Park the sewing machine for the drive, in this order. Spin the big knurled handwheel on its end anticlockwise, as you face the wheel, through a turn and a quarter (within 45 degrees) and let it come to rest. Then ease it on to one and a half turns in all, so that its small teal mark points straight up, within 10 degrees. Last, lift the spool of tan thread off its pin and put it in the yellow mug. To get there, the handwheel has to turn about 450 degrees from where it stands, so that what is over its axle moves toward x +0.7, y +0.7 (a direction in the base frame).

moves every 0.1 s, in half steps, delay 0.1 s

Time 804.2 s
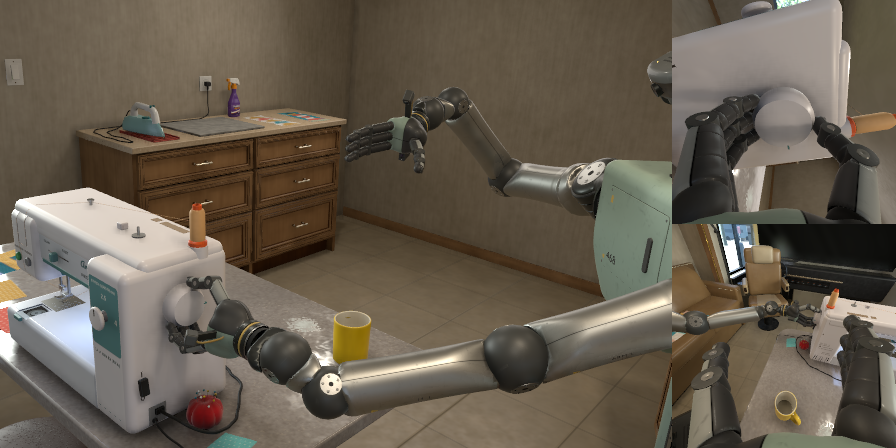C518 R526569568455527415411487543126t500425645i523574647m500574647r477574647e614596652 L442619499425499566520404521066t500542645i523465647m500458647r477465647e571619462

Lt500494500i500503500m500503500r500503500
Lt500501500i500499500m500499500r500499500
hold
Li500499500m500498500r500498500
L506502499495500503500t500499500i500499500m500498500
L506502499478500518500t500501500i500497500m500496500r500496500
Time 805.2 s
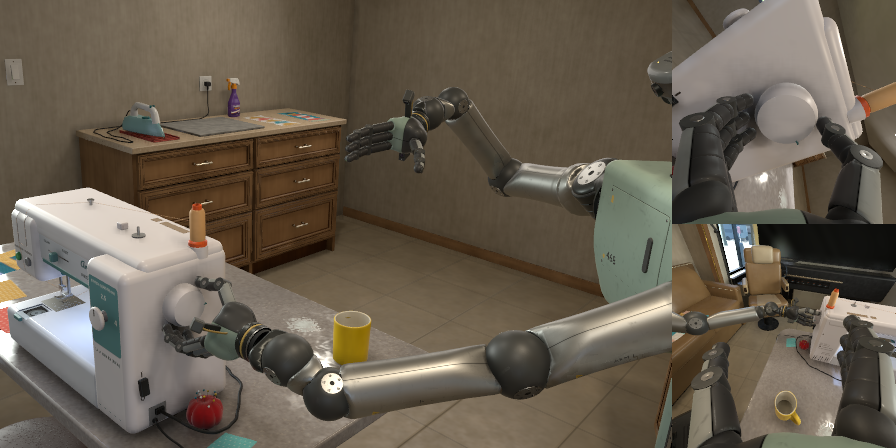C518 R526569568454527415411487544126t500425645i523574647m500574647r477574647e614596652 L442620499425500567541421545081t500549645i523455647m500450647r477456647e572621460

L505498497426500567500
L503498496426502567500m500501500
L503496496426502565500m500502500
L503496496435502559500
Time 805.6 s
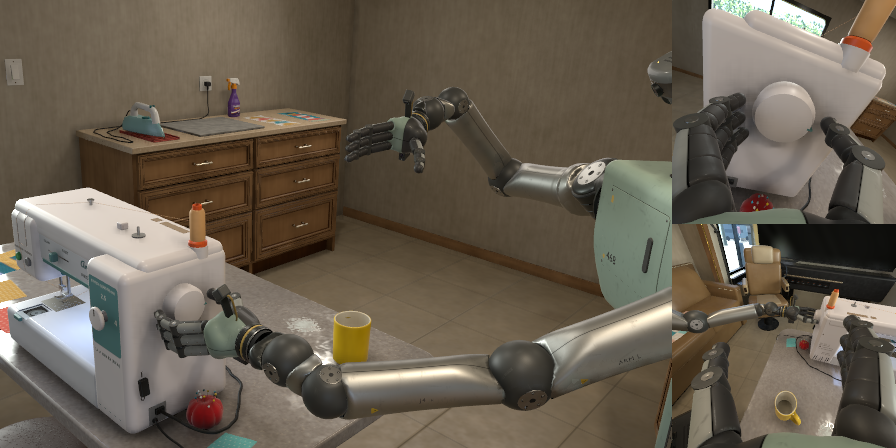C518 R526569568455527415411487543126t500425645i523574647m500574647r477574647e614596652 L442621499425500566566485574089t500553645i523449647m500447647r477449647e572622455

L505498497450502547500
L503496496470500527500
L504498499
hold
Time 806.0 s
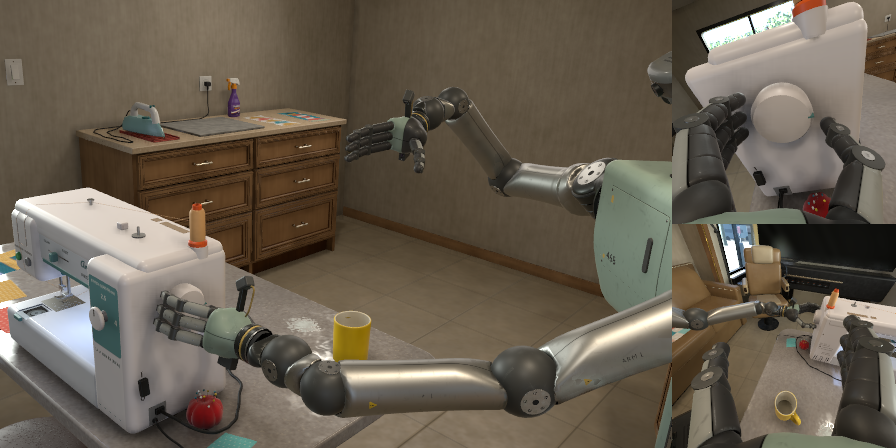C518 R526569568455527415411487543126t500425645i523574647m500574647r477574647e614596652 L442621499425500566562535570087t500553645i523449647m500448647r477449647e572622451

hold
hold
Ri500505498r500505498
Ri500514493r500514493
Ri500523487r500523487
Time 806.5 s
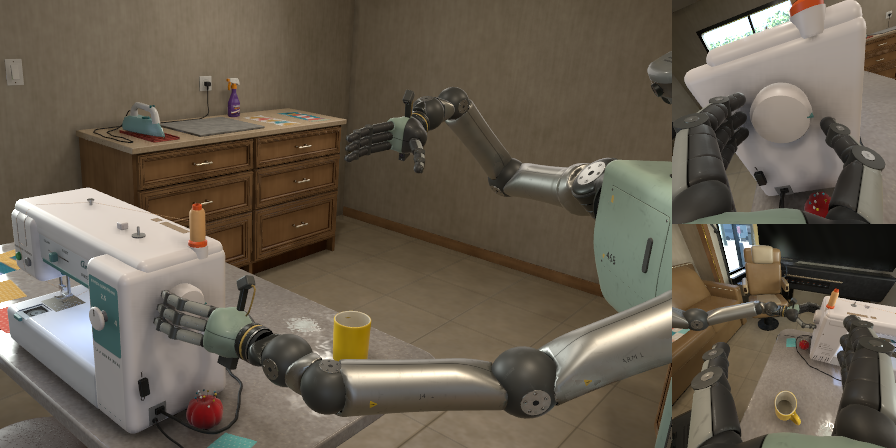C518 R526569568454527415411487544126t500425645i523575646m500574647r477575646e614596652 L442621499425500566562536570087t500553645i523449647m500448647r477449647e572622452

hold
Ri500513491r500513491
Ri500509493r500509493
hold
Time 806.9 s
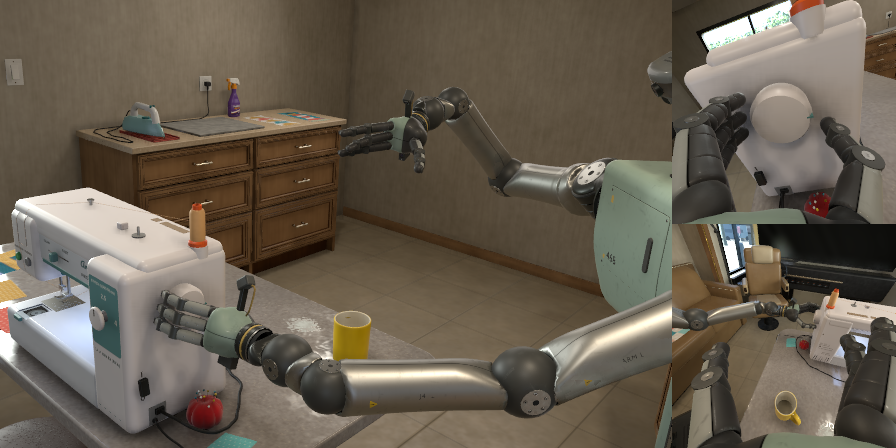C518 R526569568454527415411487544126t500425645i523596635m500574647r477596635e614596652 L442621499425500566562535570087t500553645i523449647m500448647r477449647e572622452

hold
Lt500499500i500501500r500500499
Lt500495500i500504500m500504500r500504500
Lr500504500
Li500504500r500505500
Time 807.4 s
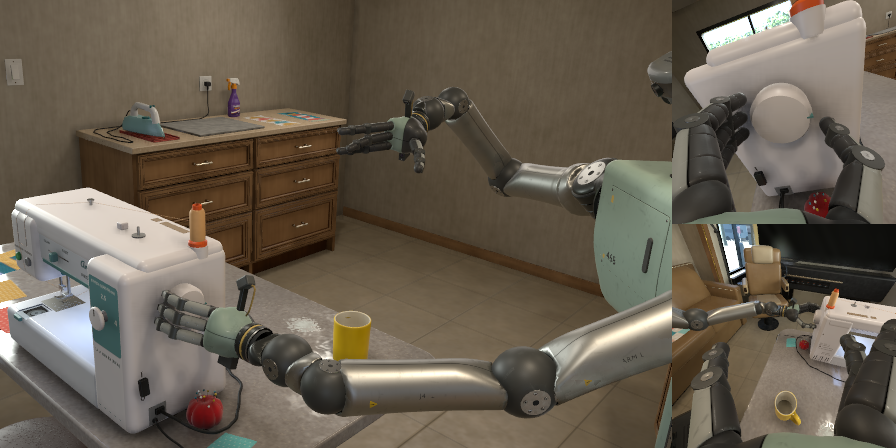C518 R526569568454527415411487544126t500424645i523603629m500574647r477603629e614596652 L442621499425500566562535570085t500552645i523450647m500449647r477450647e572622452

Li500504500m500504500r500505500
Lt500498500i500504500m500504500r500505500
Li500504500m500504500r500505500
Lt500497500i500505500m500504500r500505500
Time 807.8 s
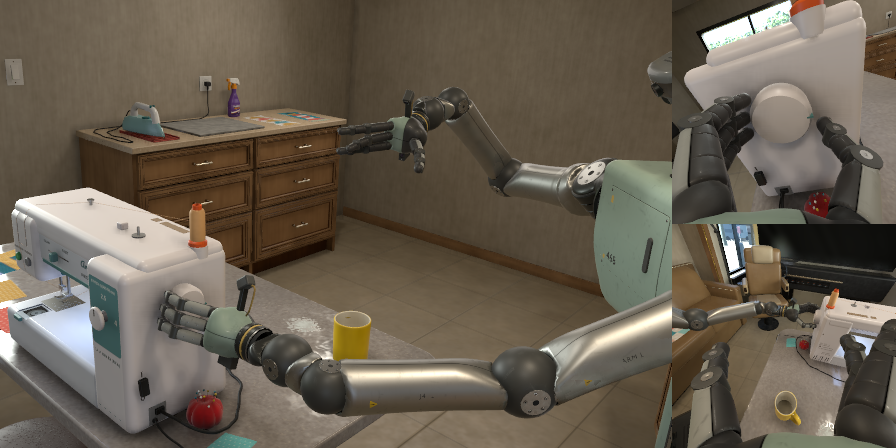C518 R526569568455527415411487544126t500424645i523603629m500574647r477603629e614596652 L442621499425500566562535570077t500549645i523455647m500454647r477456647e572622452

Lt500497500m500499500r500505500
Lt500496500i500505500r500505500
Li500500499r500505500
L504498499502500498500t500496500i500499500r500505500
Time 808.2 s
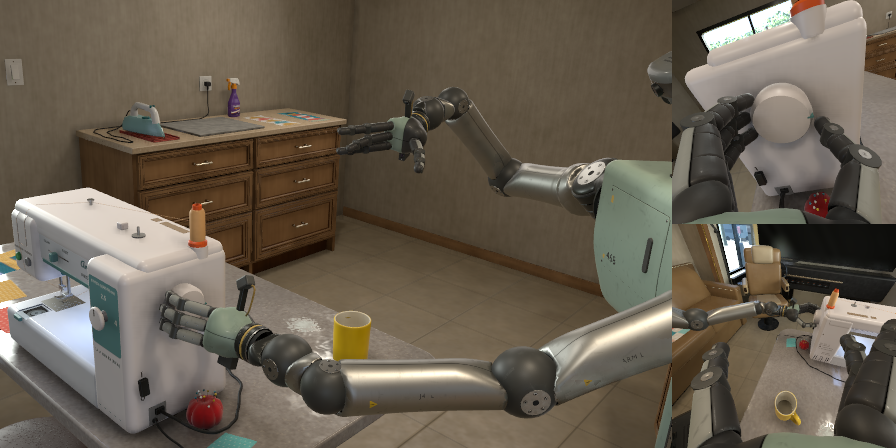C518 R526569568455527415411487543126t500424645i523603629m500574647r477603629e614596652 L442621499425500566562535570074t500545645i523459647m500454647r477462647e572622452

Lt500496500r500505500
Lt500496500r500505500
Lt500495500r500500499
L504496499502500498500t500495500r500499500
L504496499512500490500t500497500i500502500m500501500r500503500
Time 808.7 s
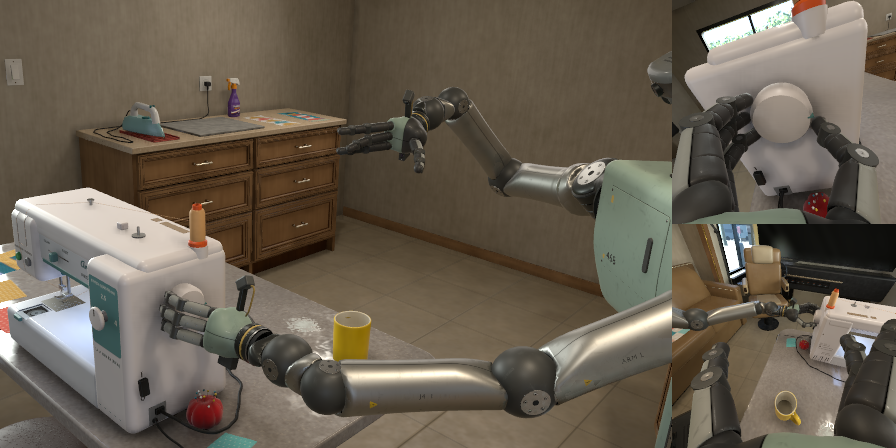C518 R526569568454527415411487544126t500424645i523603629m500574647r477603629e614596652 L442621499425500566562534570070t500541645i523457647m500453647r477465647e572622452

L504496499524500480500t500489498i500506499m500506499r500509499
L502496498540500465500t500481496i500511499m500510499r500513498
L502496498552500453500t500478495i500512499m500511500r500513498
L505498497557498448500t500476494i500513498m500512499r500514497
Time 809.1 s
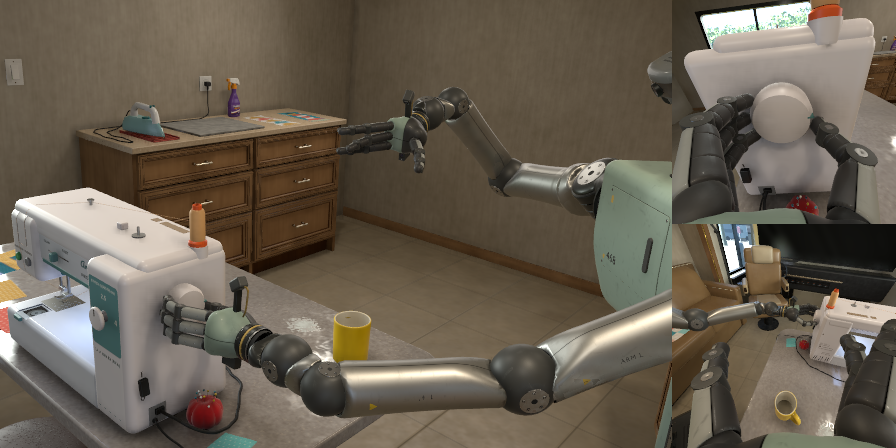C518 R526569568454527415411487544126t500424645i523603629m500574647r477603629e614596652 L442621499426500567566511574066t500539645i523459647m500455646r477467647e572621453

L503498496560498447500
L503500496562498447500
L503500496560498447500i500512499
L501502494560498445500
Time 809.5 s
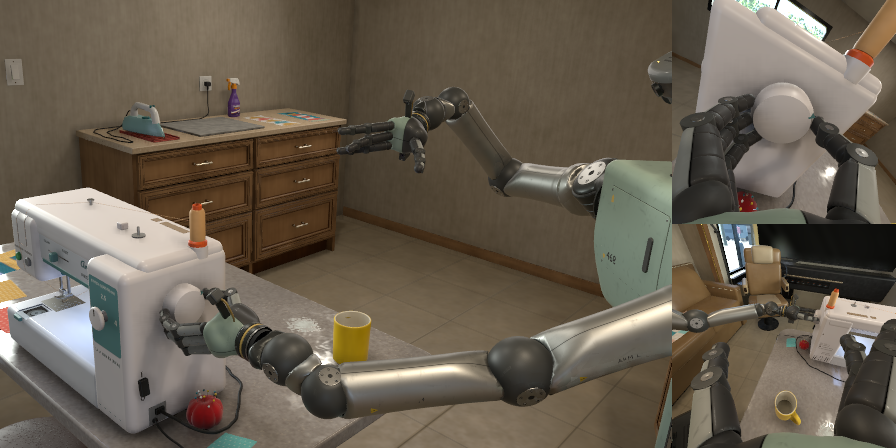C518 R526569568454527415411487544126t500424645i523603629m500574647r477603629e614596652 L442620500426499567560454566065t500539645i523460646m500457646r477468646e572621457

L501502494558498446500e496494507
L501504494553498451500
L501506494542498462500
L501506494531498469500i500510499m500509500r500511498
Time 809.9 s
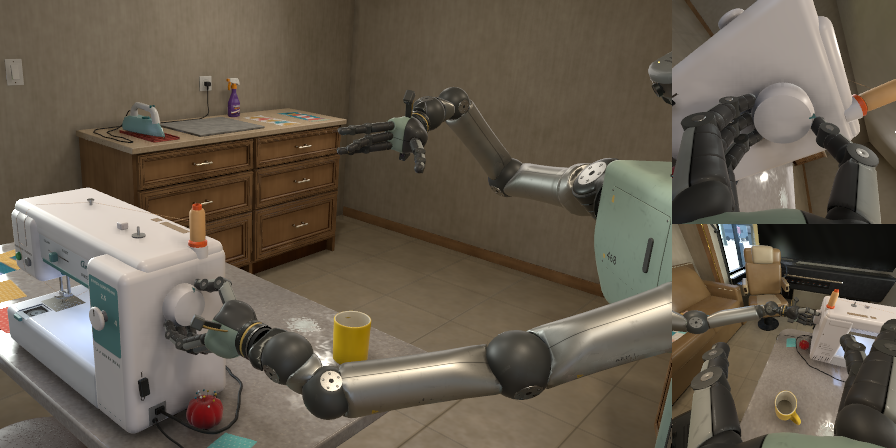C518 R526569568454527415411487544126t500424645i523603629m500574647r477603629e614596652 L443620500426499567537417540065t500540645i523461647m500457646r477469646e571620460

L501506494521498478500
L501508494513498486500
L501508494
hold
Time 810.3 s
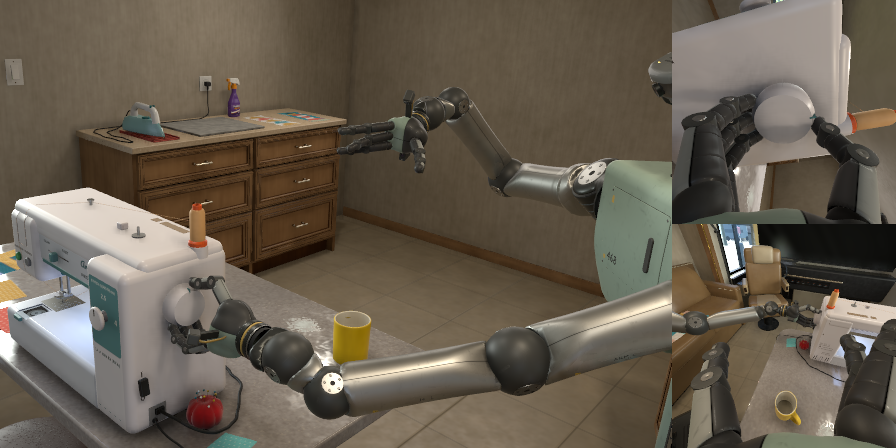C518 R526569568454527415411487543126t500424645i523603629m500574647r477603629e614596652 L442619500426499567520404520065t500540645i523461647m500458647r477469646e571620462

hold
R492498488512496521500t500503500m500497500 Lt500487498i500505499m500504499r500505499
R482498480528492542500t500507500m500493500 L501508494498500500500t500499500i500500501m500500501r500501500
R469498469546486566500t500510500m500491500 Lt500501500i500499500m500499500r500499500
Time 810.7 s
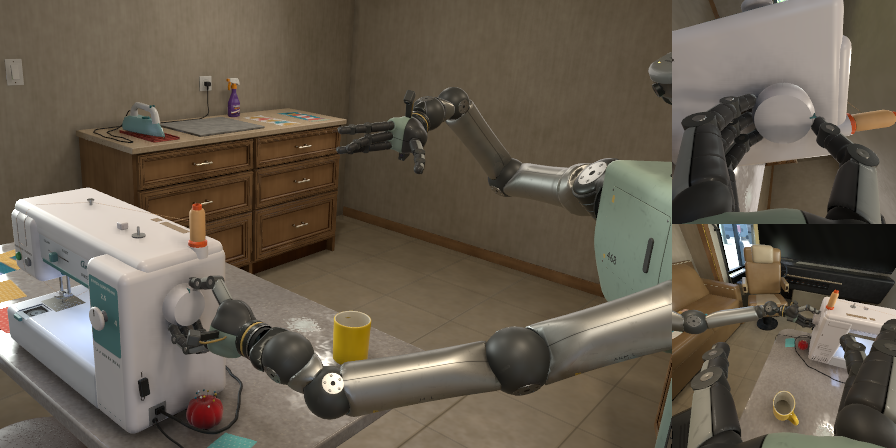C518 R525569567454527415411480542126t500425645i523603629m500573647r477603629e613596652 L442619500425499567519404520065t500541645i523461647m500458647r477469646e571620462

R461496462557482583500t500511500m500490500
R455498458564480588500t500509500m500490500 Lt500499500i500498500m500498500r500498500
R455498458568478589500t500508499m500489499 L503502495i500498500m500498500r500498500
R457498461570476587500t500506499m500489499 L513502486t500501500i500495500m500495500r500494500
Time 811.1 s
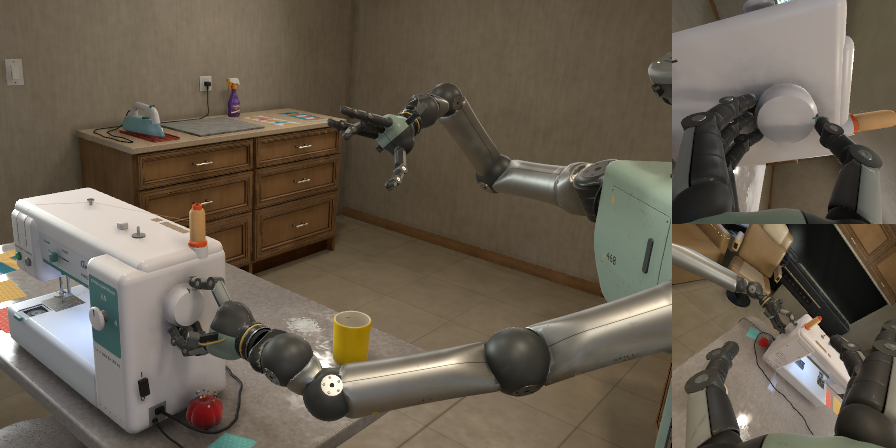C518 R518569561449531420430430518108t500436646i523603629m500562647r477603629e603593648 L442620499426499567519404520070t500545645i523460647m500457647r477468646e571620462

R459498461573476586500t500506500m500489500 L523502478t500505500i500492500m500492500r500488500
R459498459575474584500t500507500m500490500 L535500468495498503500t500509500i500489500m500489500r500483500
R459496459576474580500t500508500m500489500 L544496462493500507500t500512500i500489500m500488500r500483500
R459498461576472578500t500509500m500489500 L549494461485500513500t500512500i500488500m500488500r500485500
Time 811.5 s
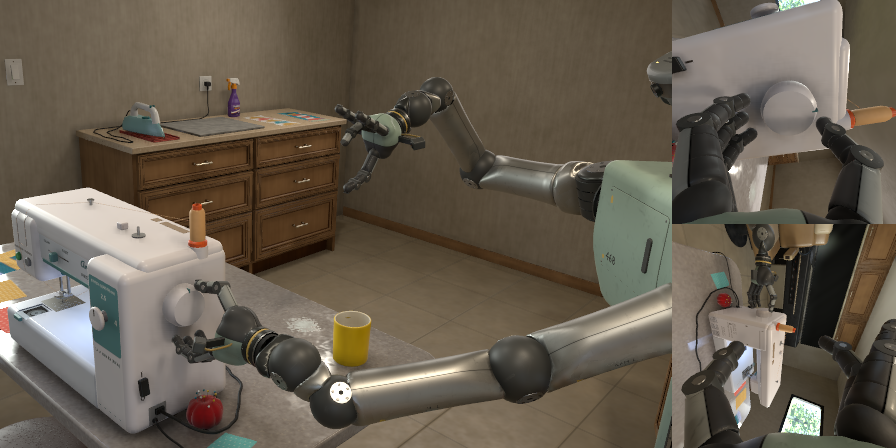C518 R508569553441536427489408464088t500443645i523603629m500549646r477603629e592589642 L445621496425500567519404521079t500548645i523454647m500451647r477460646e575625464

R457500461579470577500t500509500m500495500 L551492461477500522500t500512500i500489500m500489500r500487500
R456500463581470573500t500509500m500495500 L552492465473502525500t500509500i500492500r500490500
R456500463584470570500t500509500m500496500 L551490467473502525500m500497499
R457500461584468568500t500508499 L553486470472502527500t500502500
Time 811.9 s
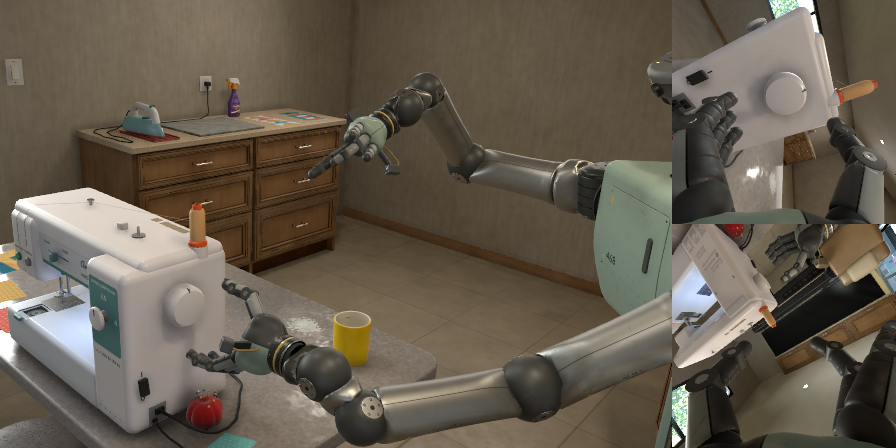C518 R496569544434540436551462423067t500454645i523603629m500538646r477603629e582583634 L457620488425500566532412536110t500562645i523439647m500435647r477440647e581634466

R457502461585466566500t500499500m500497500 L554484472473502525500m500501500
R456502463587464564500t500506499i500498501m500487498r500498501 L554482474473502525500m500502500e526532473
R456502465588464560500t500501500i500499500m500500501r500499500 L554480476473502525500e528534463
R454504462592462559500t500505500i500501499m500503501r500501499 L554482474475502524500e531534457
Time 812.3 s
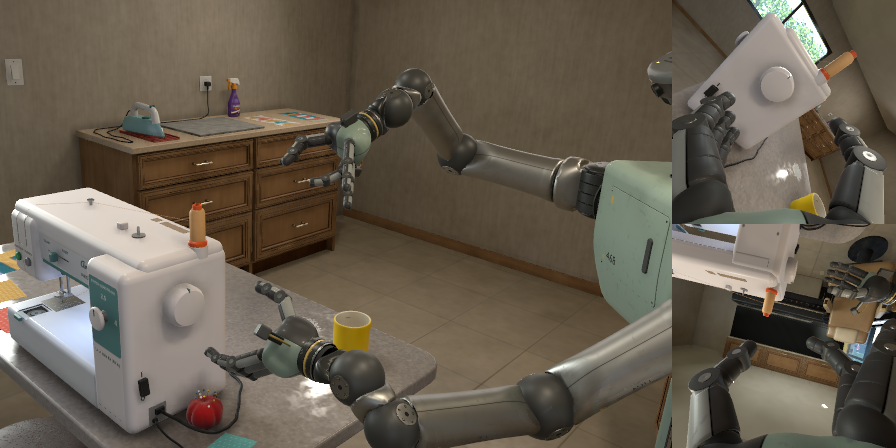C518 R486570537428544446570540440056t500459645i523602630m500532646r477602630e575576626 L468617482425501566547429553111t500564645i523438647m500435647r477437647e586641463

R454506462593462555500m500506501 L552482476480502520500e528530461
R456506467591462553500 L543486480487502514500e523524466
R455506469594462549500 L531488488495500507500e518516469
R453508468597460548500 L518492493e511508478
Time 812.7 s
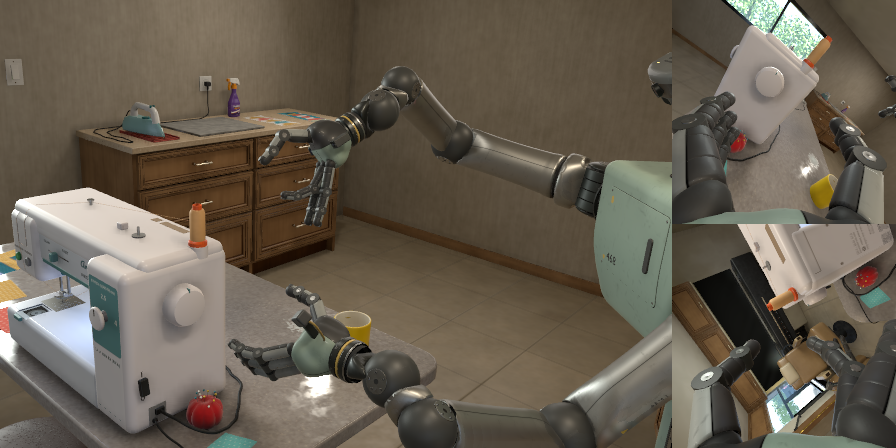C518 R475572529424547456550586506054t500463645i523603629m500534647r477603628e569567616 L479614477425500566556446563110t500564645i523438647m500437647r477437647e593648456

R455510469595458543500
R455512471596458540500
R454512473597460538500
R458514475589462532500
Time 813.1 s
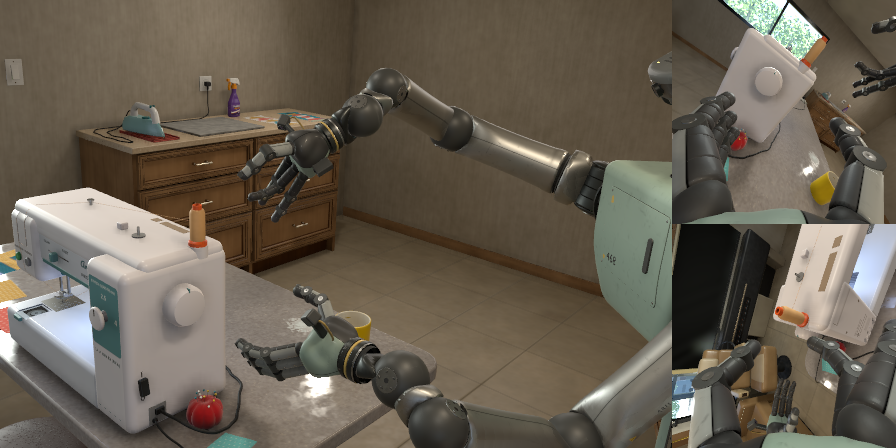C518 R464575523420550466509566575054t500463645i523603629m500535647r477603629e565558604 L481613476425500566556447564110t500564645i523438647m500437647r477437647e595649453

R463514480580464526500
R472512488564472519500
R481510492544482513500
R493504496525490507500
